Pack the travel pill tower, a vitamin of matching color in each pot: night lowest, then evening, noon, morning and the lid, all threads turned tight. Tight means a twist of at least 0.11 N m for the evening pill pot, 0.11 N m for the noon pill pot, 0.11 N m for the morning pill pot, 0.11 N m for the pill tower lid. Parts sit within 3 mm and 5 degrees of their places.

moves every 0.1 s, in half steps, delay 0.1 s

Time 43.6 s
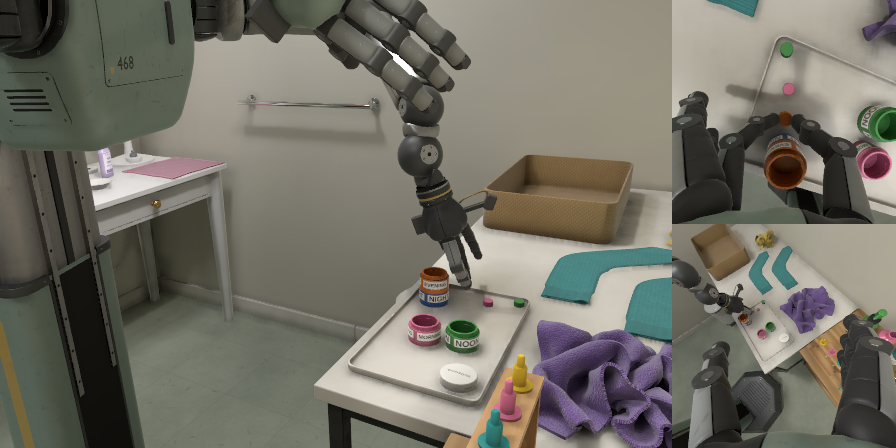C519 R511507382562566541548509413126t500425645i523574647m500574647r477574647e412483308 L551601476533594491475500403012t500517645i523412640m500487647r477413641e513489542

L434464512
L442492511t500496498i500499499
L462504508t500495498m500507497r500501500
L481506505i500501500r500502501
L493502503t500496499m500506498r500501500
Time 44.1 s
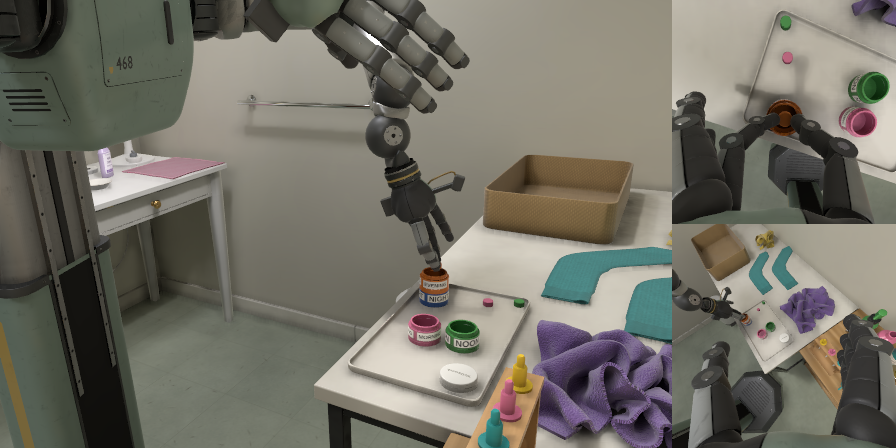C519 R511506382563566541548509413126t500425645i523574647m500574647r477574647e412483308 L538597478533594492475500403012t500517645i523411639m500488647r477412639e511487547

Li500499500r500499499
Lr500498499
Li500499499
hold
Li500499499
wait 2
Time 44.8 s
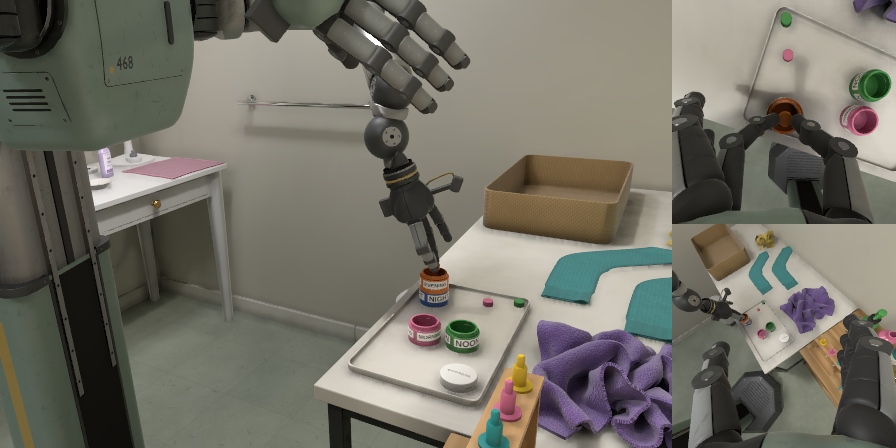C519 R511506382563566541548509413126t500425645i523574647m500574647r477574647e412483308 L538597478533594492475500403012t500517645i523409638m500488647r477410638e511487547

L497502499
L497506497
L497508497
L497508499
hold
hold
